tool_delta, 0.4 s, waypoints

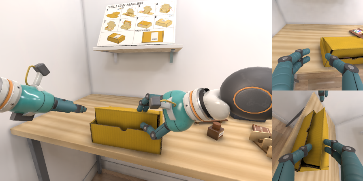R 24 159 298, -59 50 64, -1 -79 61, 30, tips 0 -23 145, 12 23 146, -12 25 146. L -189 137 316, 30 50 81, 94 0 -34, 39, tips 0 29 145, 12 -28 147, -12 -27 146. Base. Head 13 15. Camera 1068, 0 25 97, 100 0 0

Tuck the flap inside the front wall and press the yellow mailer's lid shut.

R500499501500500500498t500501500i500499500m500498500 L500500500500500500501t500500500i500499500m500500500 B500500500 E500500
